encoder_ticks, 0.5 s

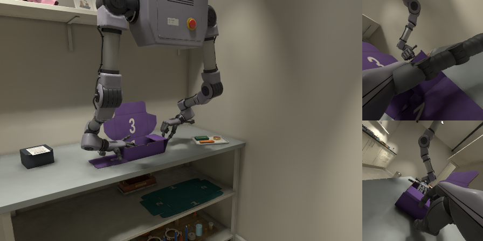R joints -5 12 77 78 -88 -109, 282 -151 66, -2 49 -87, -6 87 49, 17, tips 15 24 125, 22 68 125, 5 44 74, -11 40 66, -27 38 59. L joints -3 5 60 75 -77 -124, 267 103 -6, 8 -47 -88, 1 88 -48, 96, tips 122 -1 32, 28 -127 113, 5 -132 118, -18 -127 112, -48 -137 54. Torso joints 678. Base. Camera -894 579 461, 79 -57 -21, -58 -81 0
1990,2179,2923,2932,1045,807,17,15,24,125,22,68,125,5,44,74,-11,40,66,-27,38,59,2019,2103,2730,2903,1177,634,96,122,-1,32,28,-127,113,5,-132,118,-18,-127,112,-48,-137,54,678,0,0,2048

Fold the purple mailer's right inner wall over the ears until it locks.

1975,2150,2956,2961,1030,826,18,15,24,125,22,70,126,5,44,74,-11,40,66,-27,38,59,2023,2105,2704,2913,1179,613,96,122,-1,32,28,-127,113,5,-132,118,-18,-127,113,-48,-137,54,678,0,0,2048
